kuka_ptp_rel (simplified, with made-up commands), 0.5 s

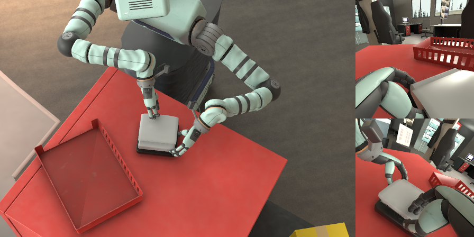R joints 126 24 -67 100 -146 91 -117, 515 198 82, -9 30 -95, 93 38 3, 17, tips 13 26 105, 18 53 105, 4 58 104. L joints 22 76 22 124 92 -67 86, 584 307 39, 19 -64 -74, -96 -30 1, 51, tips 12 -8 105, 18 -71 105, 4 -71 105. Torso joints 10. Camera 1360 611 1739, -45 -17 -87, -46 89 6

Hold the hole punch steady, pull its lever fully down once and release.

R: PTP_REL {A1 0.82, A2 -0.17, A3 0.55, A4 -1.90, A5 1.24, A6 -0.27, A7 -1.44}
R: GRIP(40.1)
R: SET_thumb({thumb_x 0.0, thumb_y -14.8, thumb_z 0.0})
R: SET_index({index_x 0.0, index_y 14.5, index_z 0.8})
R: SET_middle({middle_x -2.2, middle_y 14.4, middle_z 1.4})
L: PTP_REL {A1 0.08, A2 0.08, A3 0.00, A4 -0.05, A5 0.07, A6 -0.01, A7 0.01}
L: GRIP(36.3)
